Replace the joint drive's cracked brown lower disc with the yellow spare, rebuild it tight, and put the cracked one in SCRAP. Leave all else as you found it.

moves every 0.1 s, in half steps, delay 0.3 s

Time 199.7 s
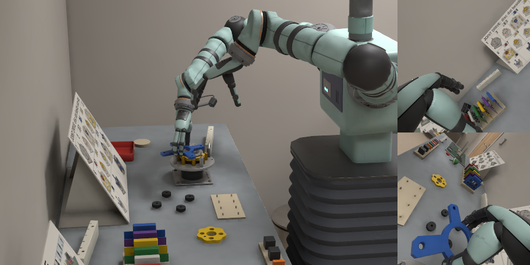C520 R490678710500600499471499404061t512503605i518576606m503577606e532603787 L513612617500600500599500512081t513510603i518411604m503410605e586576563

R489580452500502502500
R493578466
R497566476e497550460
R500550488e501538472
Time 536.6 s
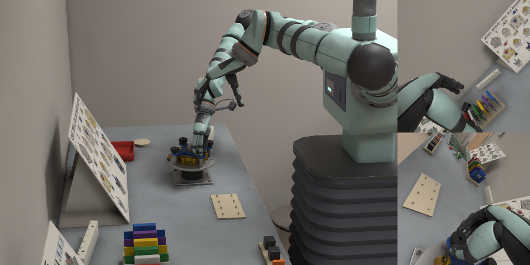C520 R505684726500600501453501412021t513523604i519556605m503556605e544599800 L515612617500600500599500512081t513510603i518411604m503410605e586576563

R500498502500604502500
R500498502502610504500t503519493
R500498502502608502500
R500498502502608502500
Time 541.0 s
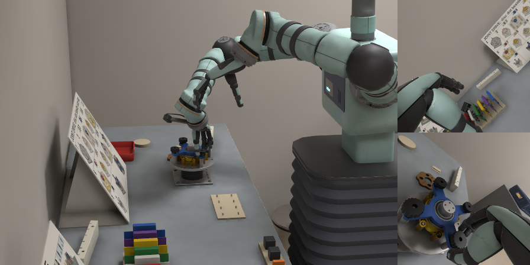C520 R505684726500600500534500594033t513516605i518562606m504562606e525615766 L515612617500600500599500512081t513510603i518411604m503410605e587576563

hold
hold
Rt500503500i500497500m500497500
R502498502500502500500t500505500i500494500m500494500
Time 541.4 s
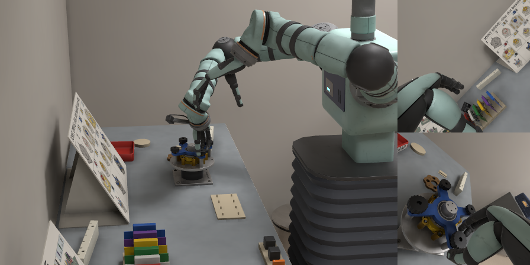C520 R505684726500600500534500594033t513516605i518562606m504562606e525615765 L515612617500600500599500512081t513510603i518411604m503410605e587576563

R502498502500506500500t500505500i500494500
R502498502500510500500t500505500m500496500
R502496502500524500500t501511497i500492497m500496498
R502496502500542500500t502524491i499484494m500493496
R502498502500570500500t504530487i499480492m500491496
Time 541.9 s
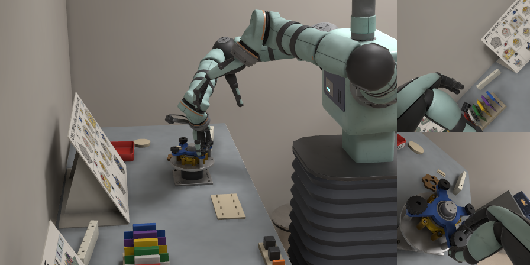C520 R505684726500600500538500592024t513521605i518558606m504557606e525615765 L515612617500600500599500512081t513510603i518411604m503410605e587576563

R502496502500594500500
R502496502500606502500t504531485i499478491m500490496
R502496502500608502500t504530486
R502496502498606500500t504527489i498481493m501492497
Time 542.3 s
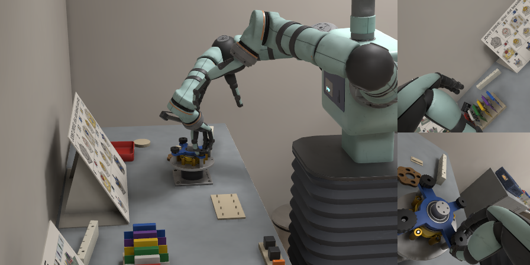C520 R505684726500600500578500562019t513524604i518556605m503555604e524613765 L515612617500600500599500512081t513510603i518411604m503410605e587576563

R502496502498606500500t504523491i497484494m501493497
R502496502498606500500t504517494i497487496m500495499
R502496502498606500500t503513496i497490497m500497499e534496571
R502496502500606500500t503511497i498492498
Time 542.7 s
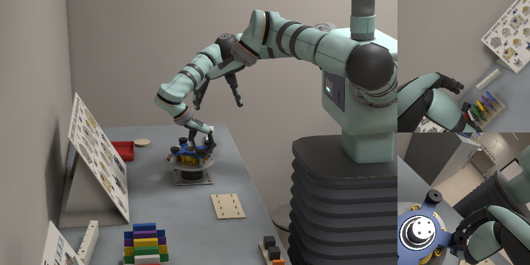C520 R505684726500600501597500475019t512524604i520556605m504555604e528614775 L515612617500600500599500512081t513510603i518411604m503410605e587576563

R502496502500606502500t502509497i498492498m500498499
R502496502498606502500t502513496i499489497m500497499e546480569
R502498502498606502500t502517495i499487496m500496499
R502498502500602502500t502524491i499482494m501493498
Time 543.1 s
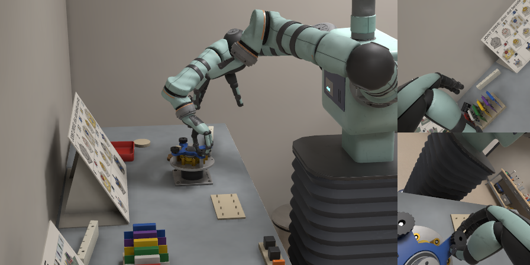C520 R505684726500600501548501412021t514523604i518557605m503556605e536612790 L515612617500600500599500512081t513510603i518411604m503410605e587576563

R502498502500596502500t502529488i499478492m501492497
R502498502498582502500t502527489i499479492e502434500
R504496500498562502500t502525489i498480492
R506496500498552500500t502522492i496483494m500494498e512508512
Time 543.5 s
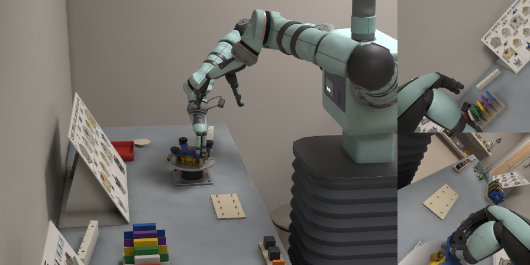C520 R505685727500600502482502402019t514524604i519557605m504555605e544604800 L515612617499600500599500512081t513510603i518411604m503410605e587576563

R504498500498554498500t502519493i496486495m500495498e527554529
R504498502502572500500t504518494i498488496m500496498e527574525
R504498502502594502500t503516495i499489497m500497499
R502498502500606504500t503516495i499487496m501495499
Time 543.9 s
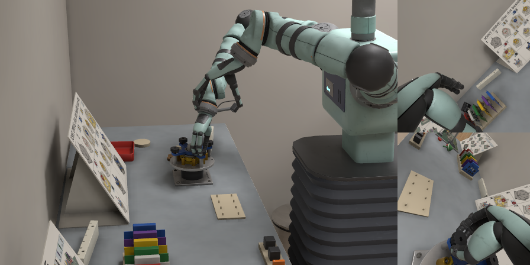C520 R505685726501600500436501424020t513523604i518556605m503555604e546603802 L515612617500600500599500512081t513510603i518411604m503410605e586576563

R500498500500608502500t502520493i499483494m501494498
R500498500500608502500
R502496500502604502500i499484495e452544433
R502496500502570502500t502520493i498485495
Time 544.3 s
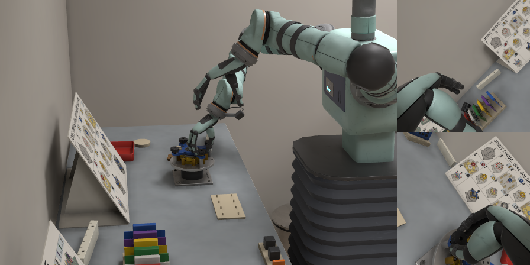C520 R505685726501600500402501482020t514523604i518557605m504555605e546617800 L515612617499600500599500512081t513510603i518411604m503410605e587576563

R502496500504528502500
hold
hold
R502496502500494498500t502517495i499488497m500496499
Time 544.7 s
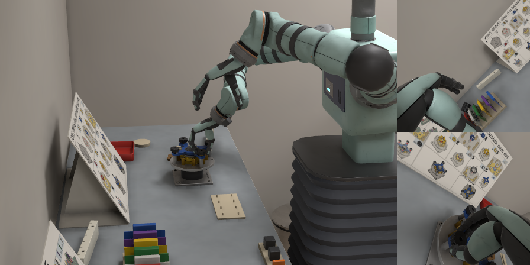C520 R505684726499600499406499534020t513523604i518556605m504555604e539623791 L515612617500600500599500512081t513510603i518411604m503410605e586576563

R502496502500488498500t501507499i500495499m500498500
R502496502500476500500t500499500i500500499m500501500
R502496502500458500500t499499500i500501500
R502498502500430500500t499499500i500502500m500502500
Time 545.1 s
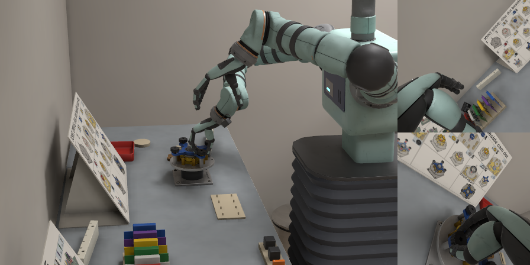C520 R505684726500600500404500527021t514522604i518557605m504555605e539623791 L515612617500600500599500512081t513510603i518411604m503410605e587576563

R502498502500404500500t499499500i500502500m500503500
R502496502500394500500t499497500i500503500m500504500e535446547
R504498502498394500500i500503500
R502496500498408500500t500497500i500502500e504438512
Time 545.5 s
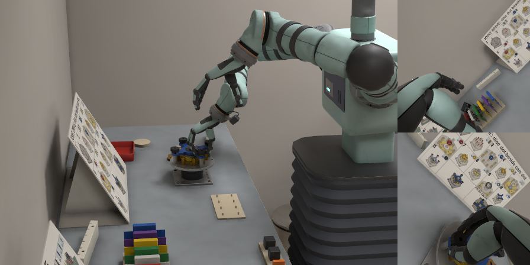C520 R505685726500600501402501480026t513520604i518559605m504558605e546618800 L515612617500600500599500512081t513510603i518411604m503410605e587576563

R502496500498422498500m500501500
R502496500498430498500m500501500
R498494502498436500500m500501500
R496494502500442500500e488494488
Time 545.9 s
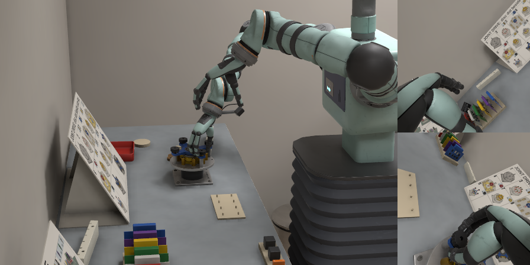C520 R506685727500600501444501417032t513517604i518562605m504561605e547605803 L515612617500600500599500512081t513510603i518411604m503410605e587576563

R498496500500444500500
R504498500498436498500
R504496500498416498500
R502496498500400498500
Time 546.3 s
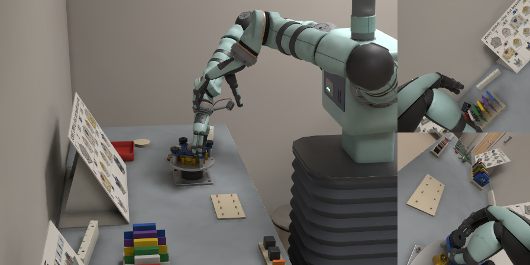C520 R505684727499600501480501402032t513517604i518562605m504562605e544603800 L515612617500600500599500512081t513510603i518411604m503410605e587576563

R500498496500394500500
R502498496500392500500e450522429
R502496498502392500500
R502496500502392500500
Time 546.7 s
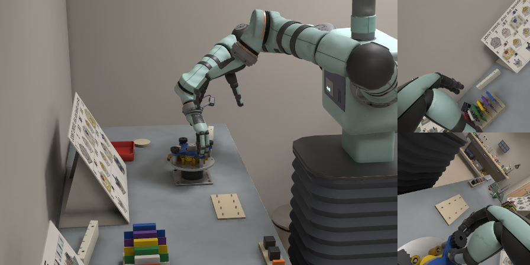C520 R505684727500600500549500413032t513517604i518562605m504562605e538612793 L515612617500600500599500512081t513510603i518411604m503410605e587576563

R502498500502392500500e460502419
R502498500504394502500
R502498500504394502500
R502498500504392502500
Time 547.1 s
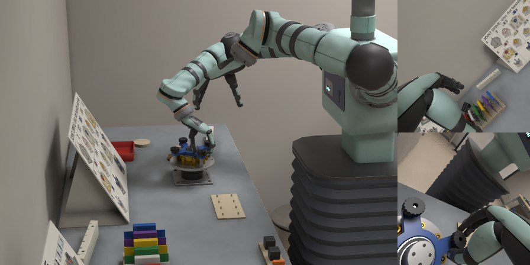C520 R505684726501600498599499486032t513517604i518562605m504562605e529614777 L515612617500600500599500512081t513510603i518411604m503410605e587576563

R502496502502392502500e485490454
R502496502502392502500
R502496502502392504500
R502498502502406504500
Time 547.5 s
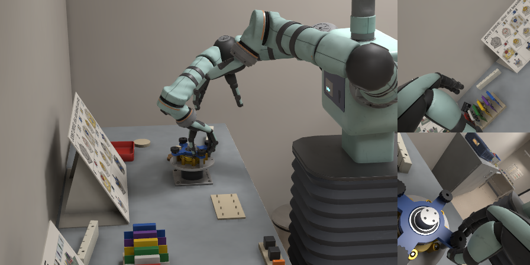C520 R505684726501600499578500563032t513517604i518562605m504562605e525614766 L515612617500600500599500512081t513510603i518411604m503410605e587576563

R500498502502446502500
hold
hold
hold
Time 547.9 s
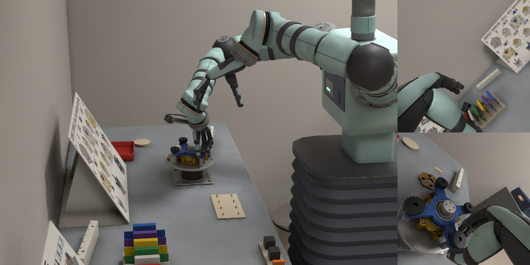C520 R505684726500600500535500594032t513517604i518562605m504562605e525615765 L515612617500600500599500512081t513510603i518411604m503410605e587576563

hold
Rt500504500i500497500m500497500
R502496502500502500500t500505500i500496500m500496500
R502498502500506500500i500496500m500496500
R502498502500510502500t500504500i500496500m500496500
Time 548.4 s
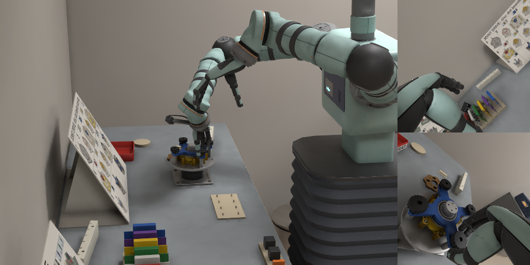C520 R505684726500600500534500594031t513517604i518561605m504561605e525615765 L515612617500600500599500512081t513510603i518411604m503410605e587576563

R502498502500524502500t500510498i500494499
R502498502500542500500t503530487i499481493m500491496
R502498502500570500500t507545472i499470485m500485493
R502498502500596500500t508543473
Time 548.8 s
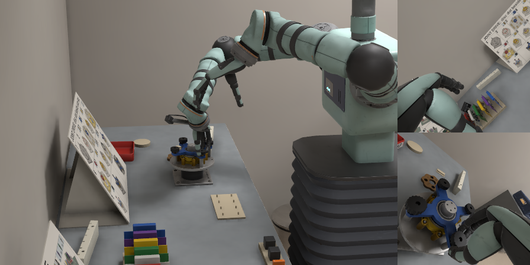C520 R505684726499600500544500590023t512521604i518557605m504557605e524614765 L515612617500600500599500512081t513510603i518411604m503410605e587576563

R502496502498604500500t507541476i499471486m501486494
R502496504498606500500t507536481i499474489m501488495
R502496504500608500500t506531486i499478492m501491497
R502496504500608500500t505524490i498483494m501493498
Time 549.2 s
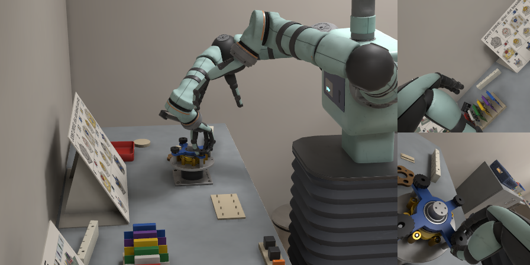C520 R505685726500600501584500554018t512525604i518557605m502555604e525613766 L515612616500600500599500512081t513510603i518411604m503410605e587576563

R504496504498606502500t505517494i498488496m501496499
R504498504498606502500t505511497i498492498m501498500e534496573
R504498504498606500500t504508498i498494498
R504498502498608500500t503507499i498495499m501499500
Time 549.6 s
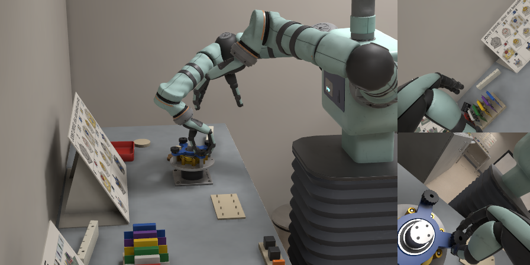C520 R505684726500600501594501466019t511524604i519557605m503555605e529613778 L515612617500600500599500512081t513510603i518411604m503410605e587576563

R502498502498608500500t503509498i499494498e546480567
R502496504498606502500t503516496i499490498m500497499
R504498504500602502500t504522493i499486496m500494498
R502498502500598502500t504524491i499482494m500492497
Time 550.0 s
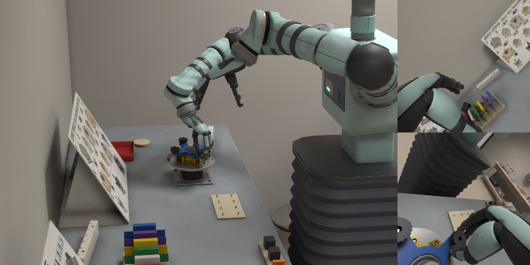C520 R505685726500600501548501412022t513522604i518557605m504555605e538610794 L515612617500600500599500512081t513510603i518411604m503410605e587576563

R502498500498582502500t503522492m501493497e496430492
R506498500496560500500t502520493i500483495m501495498
R508496498498548498500t501520493i500484495e508502508
R506498498500546498500t501518494i499486496m500496499e527550533
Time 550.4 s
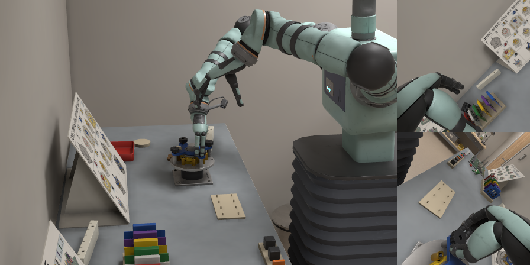C520 R505685727500600501468501405019t515524604i517557605m503554604e542598798 L515612617499600500599500512081t513510603i518411604m503410605e587576563

R506498500500560502500t504516495i499489497
R506498500502584502500t505515496i499490497m500497499
R502498500500602502500t505513497i499491498
R502498500500608502500t505511497
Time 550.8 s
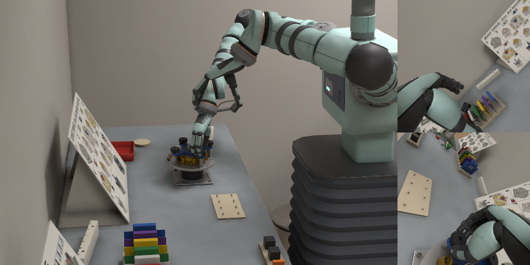C520 R505685727501600501440501420020t511523604i518557605m503555605e546604802 L514612617500600500599500512081t513510603i518411604m503410605e587576563

R502498498500608502500
R502498498502608502500i499491498m500497499
R502496500502588502500t507511497
R502496502504544502500t507513496i498491497
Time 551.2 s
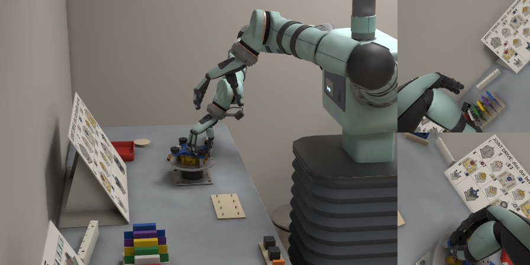C520 R505685726501600499400501494021t510523604i518557605m503556605e543617798 L515612617500600500599500512081t513510603i518411604m503410605e587576563

Rt508514496
R502496500502502500500
R502496500t509517495i499489497m501496499
R502496500500500500500t505509498i499494498m500498499
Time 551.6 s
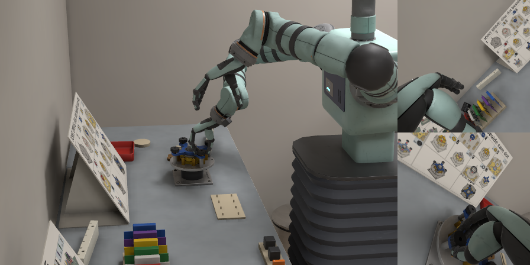C520 R505685726500600500406500533020t510523604i518556605m503555605e539622791 L515612617500600500599500512081t513510603i518411604m503410605e587576563

R502496500500496500500t500501500i500499500m499500500
R502496500500486500500t500499500i500501500m500501500
R502496500500470500500t501498500i500501500m500502500
R502498502500452500500t501498500i500502500m500503500
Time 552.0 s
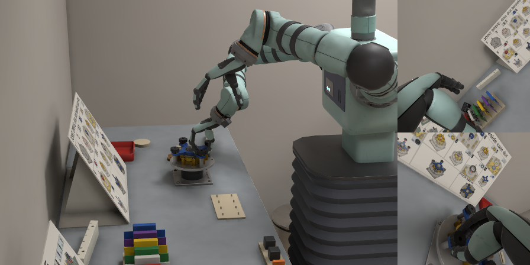C520 R505685726500600500405500532021t509522604i518557605m503555605e539622791 L515612617500600500599500512081t513510603i518411604m503410605e587576563

R502498502500432500500t501498500i500503500m500503500
R502498502500420500500t500496500i500504500m500504500e531460545
R502496502500416500500i500502500
R502496502500416500500t501498500
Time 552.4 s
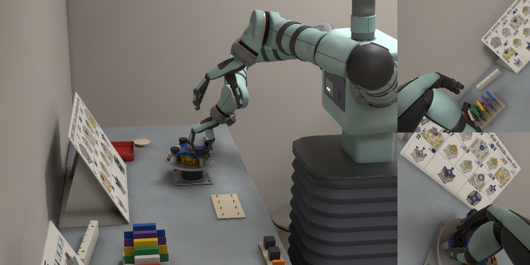C520 R505685726500600500400500497027t510520604i518560605m503558605e544619797 L515612617500600500599500512081t513510603i518411604m503410605e587576563

R502498502498416498500t502499500
R500496502498432498500m500501500
R498494502498466500500t502500500
hold
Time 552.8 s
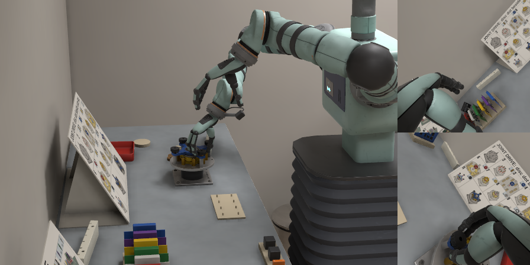C520 R505685726500600501417501444032t510517604i518562605m503561605e548610803 L515612617500600500599500512081t513510603i518411604m503410605e587576563

R504498500
hold
Rt500505500i500495500m501495500
hold
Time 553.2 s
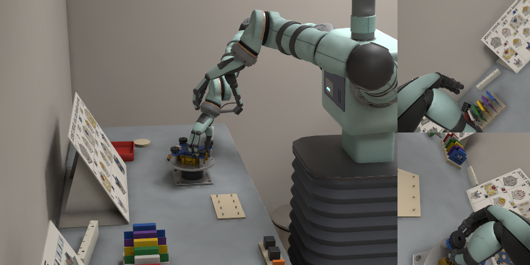C520 R505684726500600501432500426032t512517604i518562605m503562605e548607803 L515612617500600500599500512081t513510603i518411604m503410605e587576563

R502498500500502500500i500495500
R502498500500506500500t500504500i500499500m500496500
R502498500500516500500t502517495i499488496m500495498
R502498500500530500500t505536483i499475489m500488495
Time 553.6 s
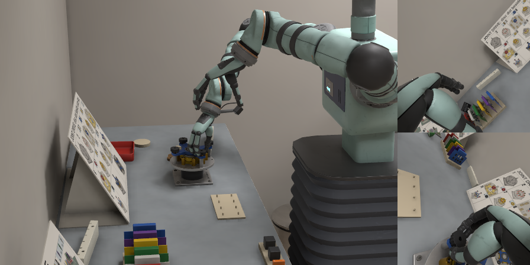C520 R505684726500600500432500427025t512521604i518558606m504558605e548607803 L515612617500600500599500512081t513510603i518411604m503410605e587576563

R502498500500548500500t507543474i499469485m500485493
R502496500500568502500t507536481i498474489m500489495e490534486
R502496500500580502500t509536481
R500496500500584502500t512534482
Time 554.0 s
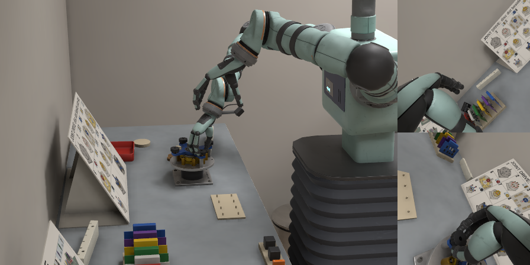C520 R505685727501600500417501444018t509525603i521556605m503555604e548611803 L515612617500600500599500512081t513510603i518411604m503410605e587576563

R500496502500586500500t513531484i499477490m501491496
R500496504502584500500t515525490i500482494m501493498e461532445
R500496506502568502500t516519494i500487496m501495499
R504496502502534502500t515514496i502491498m500498500
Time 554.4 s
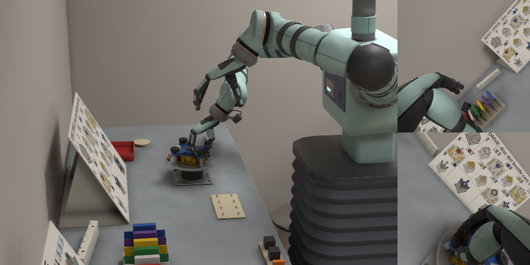C520 R505685726501600499400501503019t504525603i516556605m503556604e543620797 L515612616500600500599500512081t513510603i518411604m503410605e587576563

R502496498502510500500t514510498i499493498m500501501
R502496496t512506499i499494499m500502501
Ri499493498m500501500
Rt504504499i500496499
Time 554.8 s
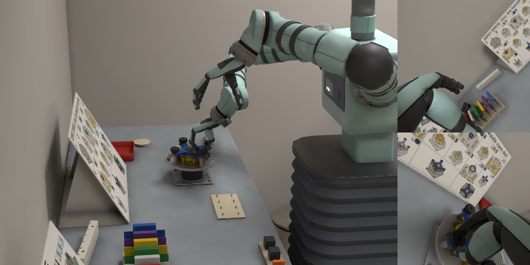C520 R505685727500600500406500533018t508524603i518557605m503554604e539623791 L515612617499600500599501512081t513510603i518411604m503410605e587576563

R500496496t499501500i500499500m500499500
Rt498500500i501500500m500500499
Rt499500500i500501500m500501500
Rt500499500i500502500m500502500
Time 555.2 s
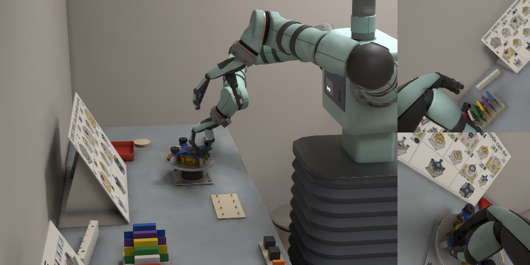C520 R505684727500600500406500534021t509522604i518558605m503555604e539623791 L515612617500600500599500512081t513510603i518411604m503410605e587576563

Rt501498499i500503499m500503500
Rt503492500i500507500m500508501
Rt504492501i500505500
Rt504495501m500506501
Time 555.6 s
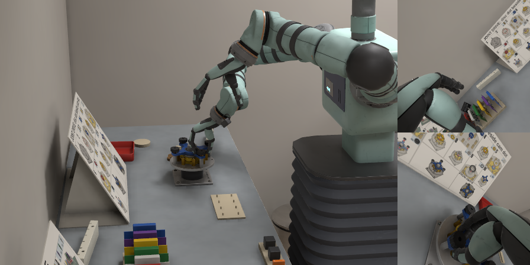C520 R505684726500600500406500533025t507521604i518560605m503557604e538623790 L515612617500600500599500512081t513510603i518411604m503410605e587576563

hold
hold
Rt501500500
R502492500
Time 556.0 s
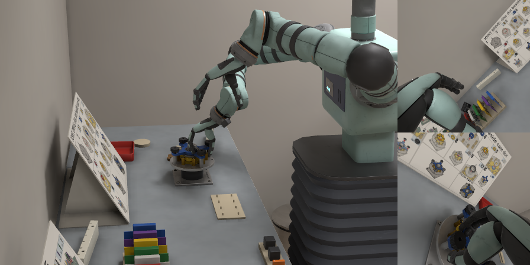C520 R505684726500600500406500533038t512514604i518565605m503564605e538623790 L515612617500600500599500512081t513510603i518411604m503410605e587576563

R502484500
R502478502
R502476502
R502480500
hold
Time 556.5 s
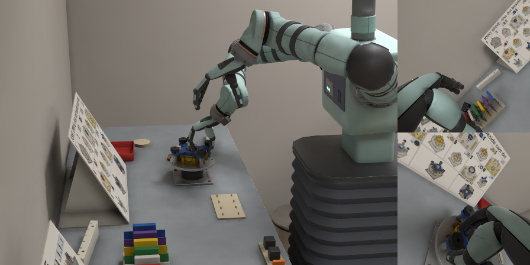C520 R505682726500600500406500533038t512514604i518565605m503565605e538621791 L515612617500600500599500512081t513510603i518411604m503410605e587576563

hold
hold
Ri500501500
Rt500495501i499506501m500493497
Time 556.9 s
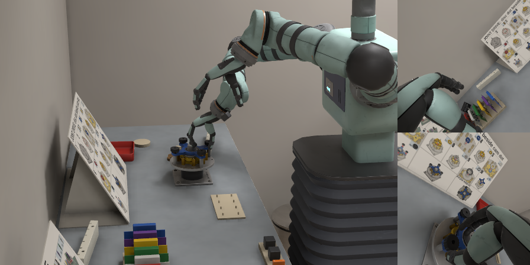C520 R505680726500600500406500533038t512514604i518565605m503565605e538620791 L515612617500600500599500512081t513510603i518411604m503410605e587576563

Rt500487501i497515501m501481485
Rt501480500i496520499m502474469
Rt501481498i496517497m502481466
Rm501492474
Rm500498490
Rm500499495
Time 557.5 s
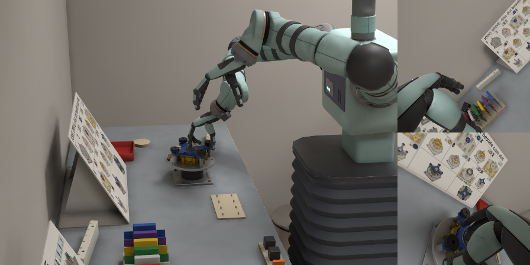C520 R505680726500600500406500533051t513498605i515583606m504541582e538620791 L515612617500600500599500512081t513510603i518411604m503410605e587576563

Rm500500497
hold
R502494504500498500500t500501500i500499500
R498488512500494500500
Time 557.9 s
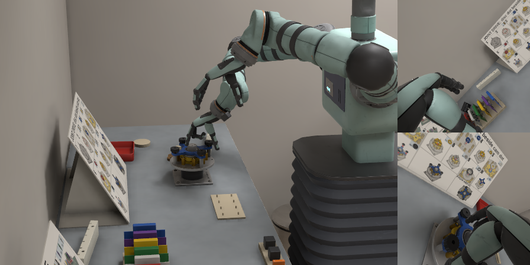C520 R505680726500600500406500533060t513490603i513589604m505536563e538620791 L515612617500600500599500512081t513510603i518411604m503410605e587576563

R493486526500486500500
R485490546500474500500
R478496567498460500500
R470498585498450500500
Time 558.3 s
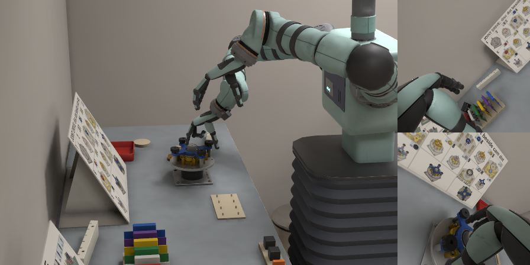C520 R504678728500600500405500530059t513491603i513588604m505537562e540618794 L515612617500600500599500512081t513510603i518411604m503410605e587576563

R468500595500444500500
R466504597500442500500
R466516593498442500500e549458531
R468534587498446500500e520472512
